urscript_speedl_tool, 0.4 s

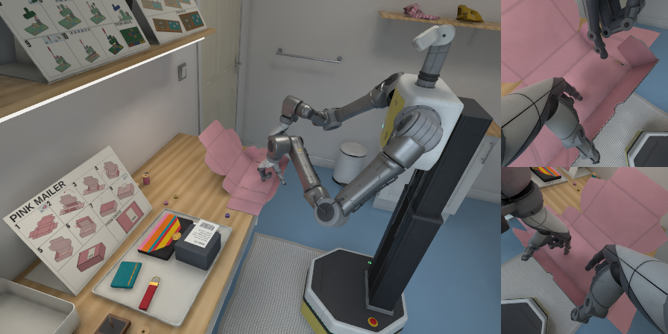R 204 734 1258, 37 91 -18, -93 37 -3, 57, tips 11 1 133, 16 101 135, 7 47 80, -11 44 71. L 165 814 1136, 39 92 -6, 74 -35 -57, 73, tips 9 10 133, 16 -111 134, 7 -47 80, -11 -44 71. Base. Camera 851, 4 55 83, 100 -7 0

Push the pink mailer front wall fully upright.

speedl(in_tool([0.000, 0.000, 0.000, 0.00, 0.00, 0.00]), a=5) # right
rq_move(116) # right
set_thumb([0.000, 0.000, 0.000]) # right
set_index([0.000, 0.000, 0.000]) # right
set_middle([0.000, 0.000, 0.000]) # right
set_ring([0.000, 0.000, 0.000]) # right
speedl(in_tool([0.000, 0.000, 0.000, 0.00, 0.00, 0.00]), a=5) # left
rq_move(81) # left
set_thumb([0.000, 0.000, 0.000]) # left
set_index([0.001, 0.015, 0.004]) # left
set_middle([0.000, 0.000, 0.000]) # left
set_ring([0.000, 0.000, 0.000]) # left
set_base([0.000, 0.000, 0.000])
